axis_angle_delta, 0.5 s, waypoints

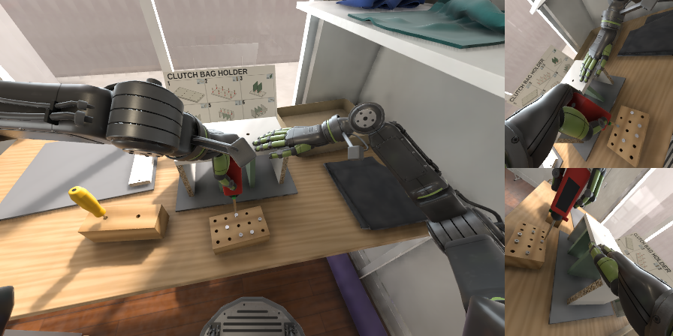R 481 -102 136, 7 23 -97, 22 95 24, 30, tips 55 104 74, 27 143 97, 5 155 100, -18 145 97, -40 123 85. L 362 51 220, 1 -2 -100, -91 41 -2, 29, tips 36 -26 122, 17 -73 125, 3 -66 124, -12 -64 121, -27 -68 109. Base. Head 0 47. Camera 98 0 525, 68 0 -73, 0 -100 0

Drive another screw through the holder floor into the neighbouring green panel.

right position: -0.4 -0.4 -2.3; rotation: -0.91 0.41 0.06 7.1; gripper: 1.5; thumb: 0.0 0.0 0.0; index: -0.1 -1.1 1.1; middle: 0.2 -3.0 2.4; ring: 0.0 -0.3 0.3
left position: 0.2 0.0 4.8; rotation: 0.89 -0.34 -0.31 0.2; gripper: 1.4; thumb: -0.4 -2.7 -1.0; index: 0.2 1.8 -0.4; middle: 0.0 0.5 -0.2; ring: 0.0 0.0 0.0; little: 0.0 0.0 0.0
base: 0.0 0.0 0.0
head: -0.1 -0.1
